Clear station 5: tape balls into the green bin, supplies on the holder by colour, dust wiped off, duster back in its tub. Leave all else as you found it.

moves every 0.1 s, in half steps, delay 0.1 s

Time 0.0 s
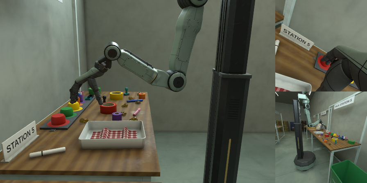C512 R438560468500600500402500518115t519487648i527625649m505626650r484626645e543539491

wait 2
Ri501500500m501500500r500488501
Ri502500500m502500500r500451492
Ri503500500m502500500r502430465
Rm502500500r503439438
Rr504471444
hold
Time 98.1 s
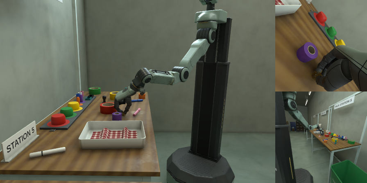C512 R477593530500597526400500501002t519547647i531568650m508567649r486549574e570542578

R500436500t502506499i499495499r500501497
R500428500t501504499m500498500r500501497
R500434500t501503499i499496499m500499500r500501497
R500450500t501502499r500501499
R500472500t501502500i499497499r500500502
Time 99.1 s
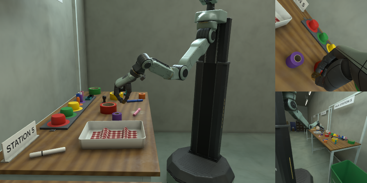C512 R477573530500597526400500501006t519543649i531568650m508567650r486549574e568539576

R500438516500502500500r500500503
R501430547498504500500t501502500i500497499m500499500
R502440581496506499500
R500460607496508499500
R500476621498510500500t501503499i499497499
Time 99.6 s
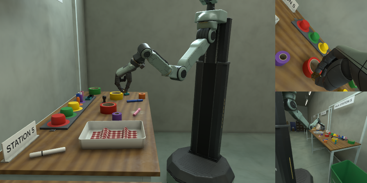C512 R477558543500597523400499504006t519542649i532568651m508567650r486549577e566540580

R501484628498510500500r500499501
R501486626498510500500
R501488628498510500500
R501490630496510499500
R501492628496510499500
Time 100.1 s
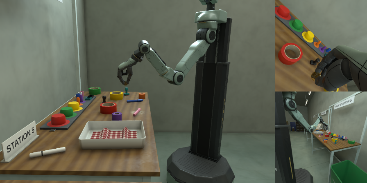C512 R478554578501598519401499513006t519543649i531568651m508567650r486548578e566551597

R501494628498510502500
R503498626498510502500
R503500626496510499500
R501504626496510499500
R501508626498510502500
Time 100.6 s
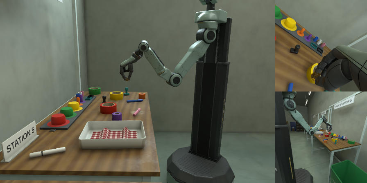C512 R479553613502599514402499522006t519543649i531568651m508567650r486548578e567557615

R502512624498510502500
R502516622496510499500
R502524622496510499500
R500530621498510502500
R502538620498508502500
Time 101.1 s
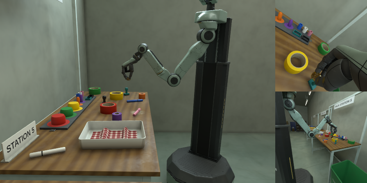C512 R479558647503599510405499531005t519543649i531568651m508567650r486548578e569560632

R503544616496508501500
R503550614495510503500
R502556609497510504500
R502564606498508502500
R501568601498508502500
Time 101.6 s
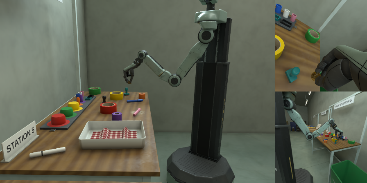C512 R480572679502600506408500539005t519543649i531568651m508567650r486548578e576563646

R501576599498508502500
R502582595498508502500
R503586589500506502500
R501588585499506504500
R500592581499506504500
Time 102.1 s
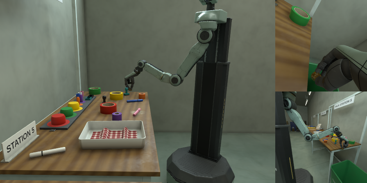C512 R481595706502600502411501545005t519543649i531568651m508567650r486548578e580564656

R501594577500506502500
R501594573500506502500
R500592567500506502500
R500592551500504502500
R499594530
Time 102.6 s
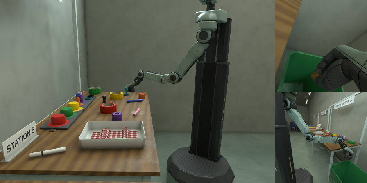C512 R481621727501600500413501550005t519543649i531568651m508567650r486548578e580560665

R498588512502502502500
R498576500
R499548496
R499518496
R496502497
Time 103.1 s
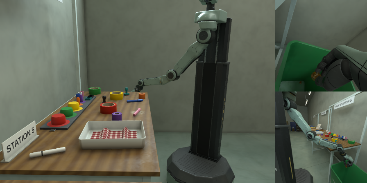C512 R482640730500600499414501551005t519543649i531568651m508567650r486548578e576556670

hold
hold
Rt501500500i500501500m500502500
R500498500t501491500i500509500m500511500r500500501
R500496500t501484500i499513500m500516500
Rt500483500i499517500m500517500
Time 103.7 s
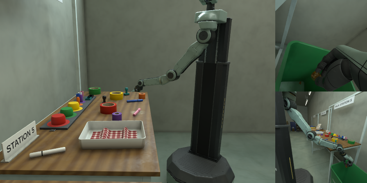C512 R481640730500600500414500551010t519541649i531570651m508570650r486548579e575556670

Rm500512500
Rm500506500
hold
hold
hold
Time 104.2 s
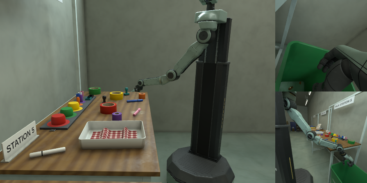C512 R481640730500600500414500551044t519524649i530587651m508588650r486548579e575556670

hold
hold
hold
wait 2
R501468494
R502436488
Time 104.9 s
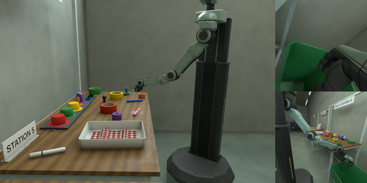C512 R481639729500600500414500551044t519524649i530587651m508588650r486548579e575556670

R504416484
R505408483
R503400482
R503392480
R505388479498498498500
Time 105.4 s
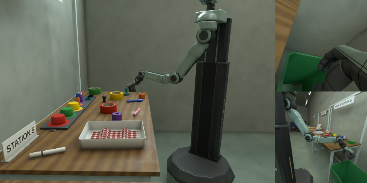C512 R482614725499600500414499551044t519524649i530587651m508588650r486548579e581561664

R506388477
R504388474
R504388470
R507392465
R508396461500498498500
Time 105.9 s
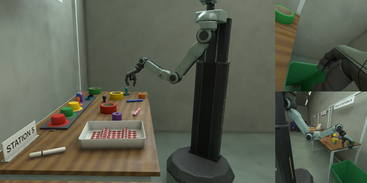C512 R483583718500600500414499550044t519524649i530587651m508588650r486548579e578560664

R508408463
R507430469
R505460483
R501484494
R500498498498500500500
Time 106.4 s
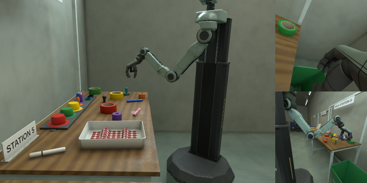C512 R485564710500600501413499550044t519524649i530587651m508588650r486548579e574557663

hold
hold
B502500503
B507500510
B514500519
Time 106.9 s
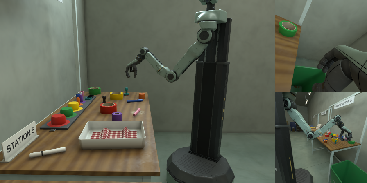C512 R484564709500600500413500549044t519524649i530587651m508588650r486548579e573557663

R497500495 B521501528
R497500493 B527501536
B532501542
B537501547
R500500498 B541502554
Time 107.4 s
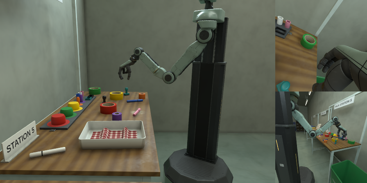C512 R469564676500600500407500537044t519524649i530587651m508588650r486548579e564557645

R499500496 B544502559
B546503561
B547503563
R502498498 B548503563
B547503562
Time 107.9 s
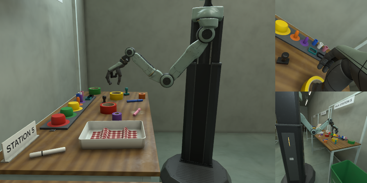C512 R453564613500600500401500514044t519524649i530587651m508588650r486548579e553557607

B546503561
B543503557
B541502552
B537502546
B531502541
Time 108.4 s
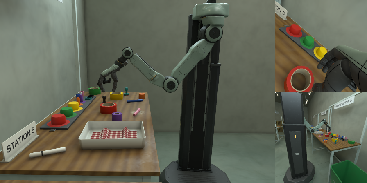C512 R452564552500600501400500492044t519524649i530587651m508588650r486548579e551557567

R499500504 B526501535
B520501525
B514501518
R499498504 B507501510
B502501502
